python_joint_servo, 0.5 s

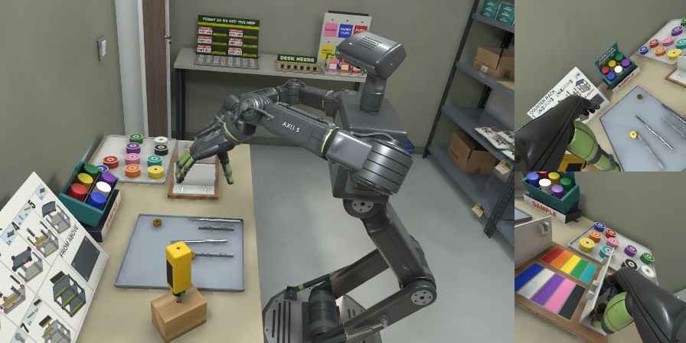R joints 72 56 -80 98 69 -49 41, 549 -213 891, -5 26 -96, 99 16 -1, 21, tips 14 20 125, 15 69 125, 6 44 74, -10 40 66, -21 39 60. L joints -13 117 30 113 98 -62 40, 448 330 1128, 1 0 -100, -100 -1 -1, 96, tips 15 12 123, 21 -106 124, 4 -106 125, -13 -107 122, -28 -104 102. Torso joints 393. Base. Camera 303 1178 1652, 2 -87 -50, -99 -8 9
right.servo_j([1.264, 0.980, -1.392, 1.710, 1.209, -0.853, 0.721])
right.gripper.move(0.021)
right.move_thumb(0.014, 0.020, 0.125)
right.move_index(0.015, 0.069, 0.125)
right.move_middle(0.006, 0.044, 0.074)
right.move_ring(-0.010, 0.040, 0.066)
right.move_little(-0.021, 0.039, 0.060)
left.servo_j([-0.219, 2.050, 0.526, 1.980, 1.705, -1.090, 0.703])
left.gripper.move(0.096)
left.move_thumb(0.015, 0.012, 0.123)
left.move_index(0.021, -0.106, 0.124)
left.move_middle(0.004, -0.106, 0.125)
left.move_ring(-0.013, -0.107, 0.122)
left.move_little(-0.028, -0.104, 0.102)
torso.move(0.393)
base.move(0.000, 0.000, 0.000)

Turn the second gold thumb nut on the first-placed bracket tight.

right.servo_j([1.233, 1.098, -1.375, 1.776, 1.248, -0.827, 0.670])
right.gripper.move(0.017)
right.move_thumb(0.015, 0.024, 0.124)
right.move_little(-0.021, 0.039, 0.059)
left.servo_j([-0.217, 2.049, 0.526, 1.983, 1.704, -1.092, 0.705])
base.move(0.000, 0.000, 0.002)
